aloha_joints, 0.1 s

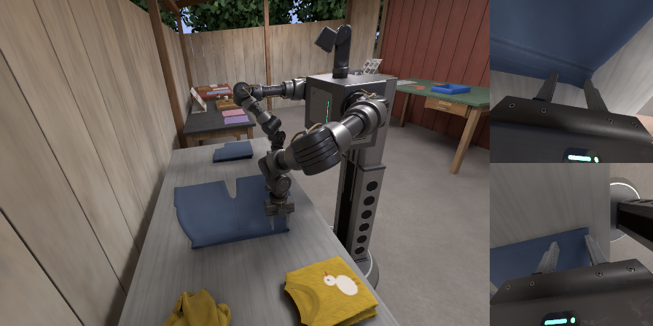R joints 96 4 -138 136 -49 -27 119, 298 -150 29, 0 0 -100, -100 0 0, 50. L joints 92 41 -124 118 -60 -13 73, 418 292 28, 0 0 -100, -100 1 0, 50. Torso joints 752. Base. Camera 607 983 680, -10 -89 -45, -98 15 -9
[1.612, 0.712, -2.167, 2.062, -1.045, -0.227, 1.271, 0.45, 1.678, 0.076, -2.402, 2.376, -0.858, -0.468, 2.078, 0.45, 0.752, 0.000, 0.000, 0.000]

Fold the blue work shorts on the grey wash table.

[1.596, 0.709, -2.168, 2.049, -1.037, -0.236, 1.261, 0.45, 1.662, 0.083, -2.408, 2.360, -0.855, -0.476, 2.059, 0.45, 0.752, 0.000, 0.000, 0.000]
